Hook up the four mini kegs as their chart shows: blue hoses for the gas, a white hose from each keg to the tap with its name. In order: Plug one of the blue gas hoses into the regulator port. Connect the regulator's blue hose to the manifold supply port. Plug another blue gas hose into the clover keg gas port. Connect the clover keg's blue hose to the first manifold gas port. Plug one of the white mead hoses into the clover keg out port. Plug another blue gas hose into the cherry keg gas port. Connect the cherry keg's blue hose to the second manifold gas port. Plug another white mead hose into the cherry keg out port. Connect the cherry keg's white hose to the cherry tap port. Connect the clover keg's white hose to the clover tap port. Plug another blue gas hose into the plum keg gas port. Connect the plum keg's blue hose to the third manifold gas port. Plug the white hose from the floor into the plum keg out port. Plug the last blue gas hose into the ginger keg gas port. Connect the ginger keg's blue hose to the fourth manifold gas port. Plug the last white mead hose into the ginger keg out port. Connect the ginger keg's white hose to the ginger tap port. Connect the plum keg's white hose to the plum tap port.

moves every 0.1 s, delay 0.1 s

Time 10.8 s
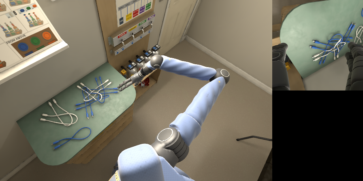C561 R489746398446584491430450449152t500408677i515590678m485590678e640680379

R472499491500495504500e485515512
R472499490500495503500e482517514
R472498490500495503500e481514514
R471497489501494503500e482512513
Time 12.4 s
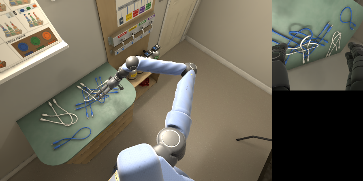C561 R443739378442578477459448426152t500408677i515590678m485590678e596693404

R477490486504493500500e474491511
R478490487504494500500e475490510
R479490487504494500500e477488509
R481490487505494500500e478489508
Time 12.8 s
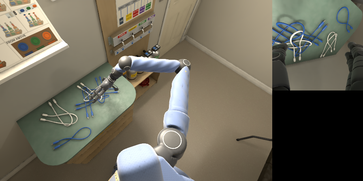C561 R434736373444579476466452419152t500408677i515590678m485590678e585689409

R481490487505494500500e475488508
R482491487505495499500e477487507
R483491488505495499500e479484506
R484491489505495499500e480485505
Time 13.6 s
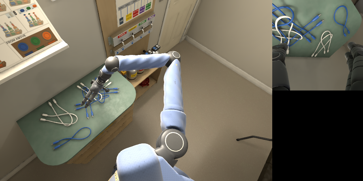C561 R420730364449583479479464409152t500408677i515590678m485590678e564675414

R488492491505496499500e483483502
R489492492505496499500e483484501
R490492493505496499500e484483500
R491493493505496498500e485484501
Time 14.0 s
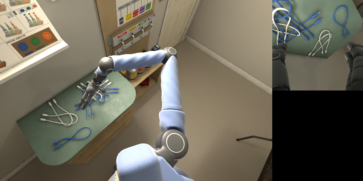C561 R416727361451585482484471406152t500408677i515590678m485590678e556668414

R491492493505497499500e486484500
R492493493505497499500e486484499
R493493494505497499500e488485499
R494493495504497498500e489485499
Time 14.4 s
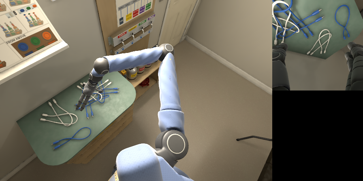C561 R412725359453587485488477403152t500408677i515590678m485590678e551662414

R494493495504497498500e490485499
R495494496504498499500e491487498
R495494496504498499500e491488498
R496495496504498499500e492489498
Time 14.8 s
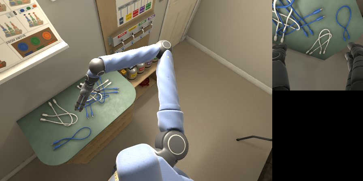C561 R410722357455589489492484402152t500408677i515590678m485590678e544654413

R495495497504498499500e492489498
R496495497503498499500e494490498
R497495497503499499500e494491498
R497495497503499499500e496492499
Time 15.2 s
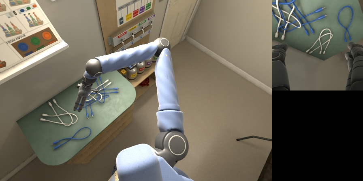C561 R408721357457590492494488401152t500408677i515590678m485590678e541650412

R497496497e498493499
R497496498502499500500
R498496498502499500500
R499497498502499499500
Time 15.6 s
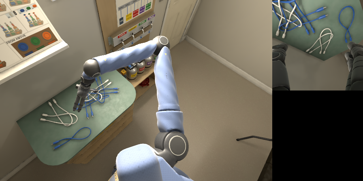C561 R407720356457590494496492400152t500408677i515590678m485590678e539645411

R499498498502499499500
R499498498
R499498498e501497499
hold
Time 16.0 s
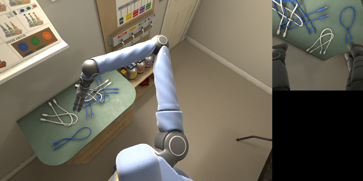C561 R407719356458591496497494400152t500408677i515590678m485590678e537644411

hold
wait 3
R500497498
hold
hold
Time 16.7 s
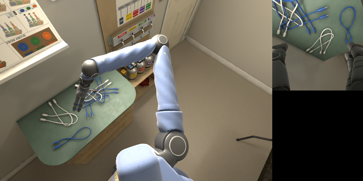C561 R407719356458591496497494400152t500408677i515590678m485590678e537643410

R500499498
hold
Rt500503500i500497500m500497500
R496504499501499498500t500512500i500489500m500489500
R491511500501497496500i500489500m500489500
R481523501502495493500t500510499i500489499m500489499
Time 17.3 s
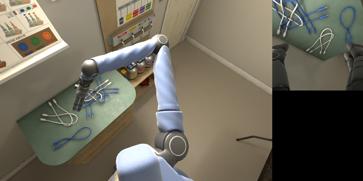C561 R406720356459591496498494400144t500416677i515582679m485582679e534643410

R474534502503493491500t500508499i500490499m500490499e457498495
R467543503503492488500t500507500i500489500m500489500e443490489
R463548505504491487500t500506500i500488500m500488500e433494485
R461550505504490486500t500506500i500488500m500488500e427506483
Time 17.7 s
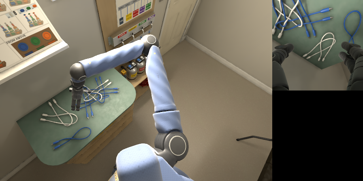C561 R395736358474596495508497400120t500427677i515569678m485569678e511641405

R462551505504490486500t500507500i500488500m500488500e425512479
R465547505504491487500t500508500i500488500m500488500e428500472
R469540504504492489500t500508500i500488500m500488500e436496470
R477528503504494492500t500509500i500488496m500488496
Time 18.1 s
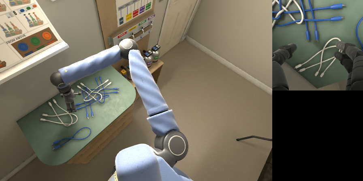C561 R380757360493600497521499402096t500435677i515554678m485554678e482642394

R485519501503496495500t500509500i500488490m500488490
R493509500502498498500t500510500i500487483m500487483
Rt500509500i500488487m500488487
R500499499t500511493i500489492m500489492
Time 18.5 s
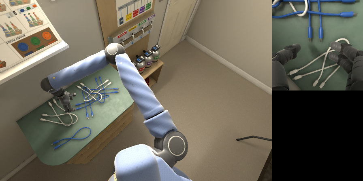C561 R374764361500600500526500404067t500447677i515536665m485536665e473644390

Rt500512488i500490498m500490498
Rt500512485i500494499m500494499
Rt500512488i500495500m500495500
Rt500510493
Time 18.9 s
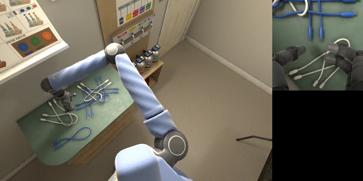C561 R374764361500600501526501404041t500463663i515526660m485526660e473644390

Rt500507498
Rt500505500
Rt500505500
hold
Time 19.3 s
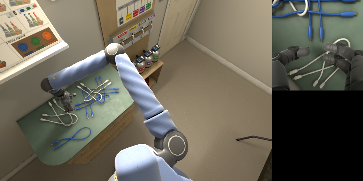C561 R374764361500600501526501404029t500472659i515524660m485524660e473644390

hold
R506506498500499500500
R512514498500497500500
R520524497500496500500
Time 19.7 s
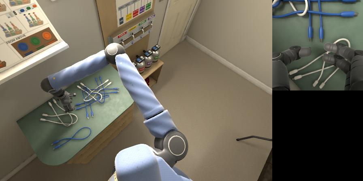C561 R376766361500600501527501404027t500475658i515524660m485524660e475645391

R524529497499496500500t500499500
R521528497499496500500t500501499i500498499m500498499e510516509
R514524497500497500500t500502500i500498500m500498500
R507518497500498500500t500503499i500497499m500497499
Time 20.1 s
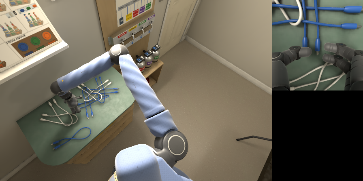C561 R384778360500600500533500406026t500475658i515523660m485523660e479651395

R504514496500497500500t500502500i500499500m500499500
R503508493500494500500t500503499i500497499m500497499
R504504489500491500500t500499500i500500501m500500501
R504502486500489500500t500500501
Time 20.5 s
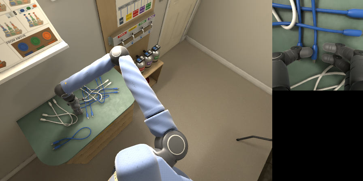C561 R386783358500600500539500408020t500478657i515520659m485520659e479653395

R505502485500488500500t500499502
R504504487500490500500i500501500m500501500
R502504491500493500500
R501500495
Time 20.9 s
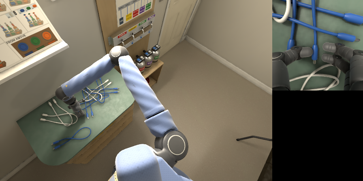C561 R388785354500600500551500414022t500477659i515521660m485521660e478653394

hold
hold
hold
hold
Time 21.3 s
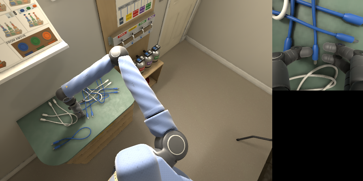C561 R388785353500600500554500416023t500477659i515522660m485522660e478653394

hold
hold
hold
hold
R501500499
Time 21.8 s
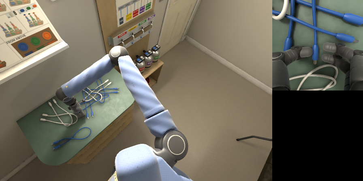C561 R388785353500600500554500416023t500477659i515522660m485522660e478653394

R502501500
R503502500
R502501500
R501500500
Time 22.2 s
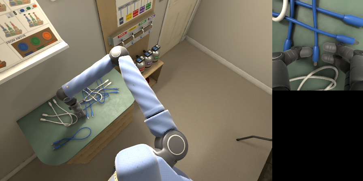C561 R389786353500600500554500416023t500477659i515522660m485522660e478654395

R500500499
hold
R500500499
R500500499
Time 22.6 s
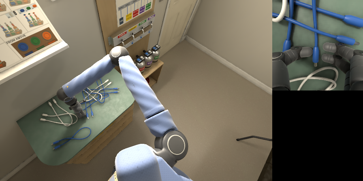C561 R389786354500600500554500416023t500477659i515522660m485522660e478654395

hold
R500501499
R500500499
Rt500500499
Rt500505500i500495500m500495500
hold
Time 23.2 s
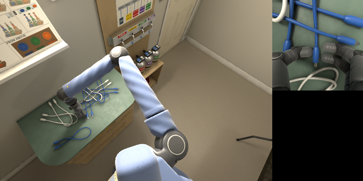C561 R389786354500600500554500416022t500477658i515522660m485522660e478654395

Ri500495500m500495500
Rt500503500i500495500m500495500
Rt500498500i500495500m500501500
Ri500495500m500501500
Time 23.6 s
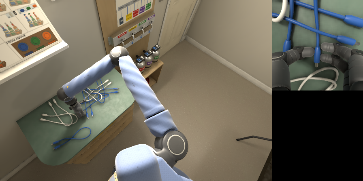C561 R389786354500600500554500416013t500481659i515516660m485517660e478654395

Ri500495500
Ri500495500
Rt500505498i500498499m500497499
Rt500512494i500495496m500492496
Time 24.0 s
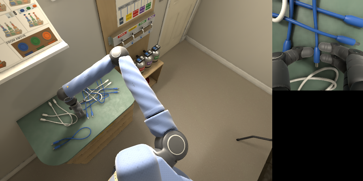C561 R389786354500600500554500416012t500479659i515510660m485517660e478654395

Rt500518490i500489492m500486493
Rt500517490i500487492m500486493
Rt500516491
hold
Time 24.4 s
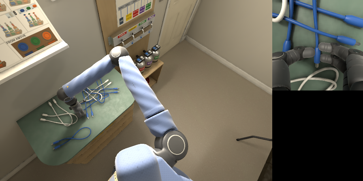C561 R389787354500600500554500416007t500484657i515511659m485516659e478654395

R500500498
Ri500486493m500486493
hold
hold
R500500499
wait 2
R501500499
R502498500
R503491501
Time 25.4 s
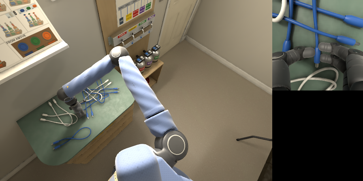C561 R389787354500600500554500416007t500483657i515511660m485516659e479654395

R504481502
R505468504
R508460506500501501500
R512456509500504504500e531476509
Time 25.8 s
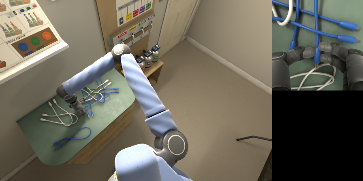C561 R391776356499600500553501415007t500483657i515511660m485515659e484648397

R516457511500508508500
R519461514500514513500
R521466515500518517500e570496521
R523469516499520519500e575495518
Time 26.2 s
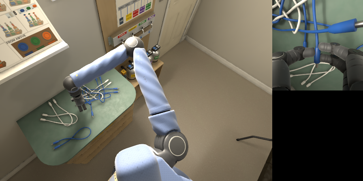C561 R397761361485599501540507408007t500483657i515511660m485515659e500642402

R524470517498521520500e579500515
R524471517497520521500e584511514
R524473517495519521500e583520510
R523473517494518521500e583523506
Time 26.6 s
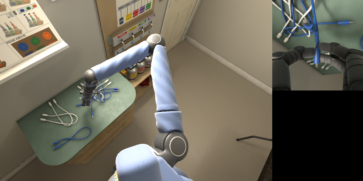C561 R406749369458591506509510401007t500483657i515511660m485515659e531642409

R523474517493517521500
R522474516492516521500
R522473516491515521500
R522473515490515521500
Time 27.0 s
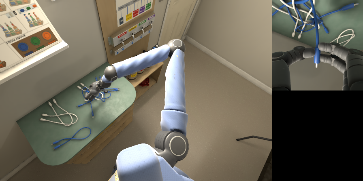C561 R416736378433574510480495402007t500483657i515511660m485515659e572654411

R522470515488515522500
R522467514486515522500e573529478
R521461514484514521500e567521475
R519458512482513519500e558516475
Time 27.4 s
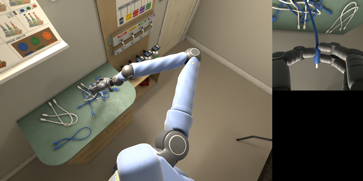C561 R424722385417554513465468412007t500483657i515511660m485515659e600664403

R518456510481512517500e549512476
R517454509480511517500
R517454508480510517500
R517455508479509516500
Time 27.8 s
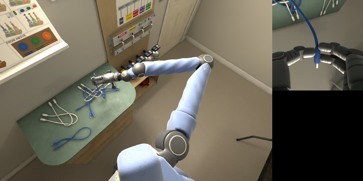C561 R431706389409540515462440430007t500483657i515511660m485515659e614667397

R516454507479508516500
R516454507479507516500
R515455505480506514500
R514455504483505512500
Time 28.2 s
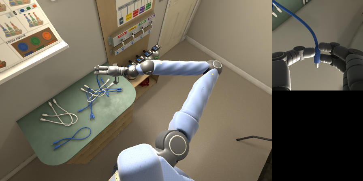C561 R438685393404524515472413460007t500483657i515510660m485515659e630671387

R512456502487504509500
R511457502490503506500
R509457500492502503500
R509457500493501502500
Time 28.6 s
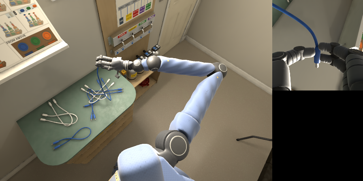C561 R443667395403518517479405476007t500483657i515510660m485515659e634670384

R509457499493501502500
R509457499493501502500
R509457498493501501500e503491496
R509458498493501501500
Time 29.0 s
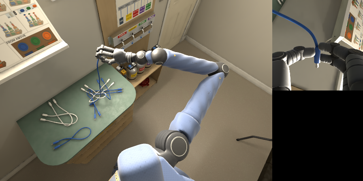C561 R447651395403518516480403486007t500483657i515510660m485515659e634667384

R509453498493502502500
R509454498493502501500
R507459498493501501500
R507460499493501501500
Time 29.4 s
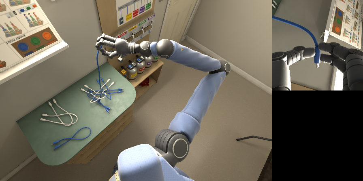C561 R451633395403518516481402496007t500483657i515510660m485515659e633662384

R506466499495501501500
R505474498496501501500
R504484498
R502491498
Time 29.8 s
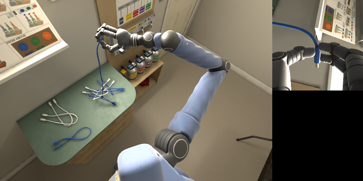C561 R453623395403518516482402502007t500483657i515510660m485516659e631660385

R501497498
hold
R500499498
hold
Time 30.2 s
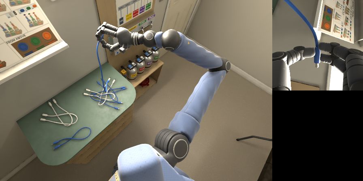C561 R453622395403518516482402502007t500483657i515510660m485515659e631659385

hold
hold
hold
hold
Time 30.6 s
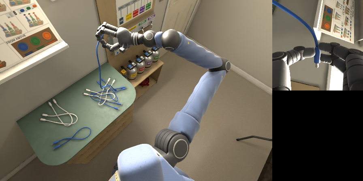C561 R453622395403518516482402502007t500483657i515510660m485515659e631659385

hold
hold
hold
hold
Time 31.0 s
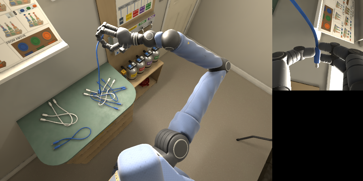C561 R453622395403518516482402502007t500483657i515510660m485515659e631659385

hold
hold
hold
hold
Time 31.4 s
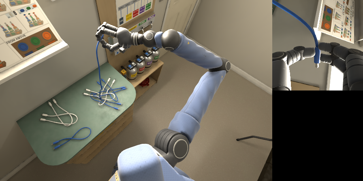C561 R453622395403518516482402502007t500483657i515510660m485515659e631659385

hold
hold
hold
hold
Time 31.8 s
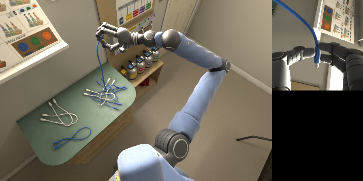C561 R453622395403518516482402502007t500483657i515510660m485515659e631659385

hold
hold
hold
R503498499
